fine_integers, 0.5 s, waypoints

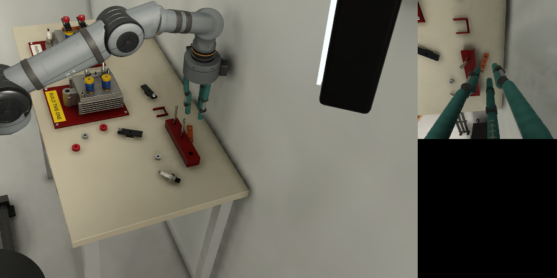R 729 26 946, 4 0 -100, 78 63 3, 34. Base. Camera 224 -830 1808, 40 59 -70, 89 -42 15
72921,2607,94607,13353,28033,312,3429,0,0,0

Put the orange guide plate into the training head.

72340,2534,89967,13429,28224,131,3433,-4,-13,1
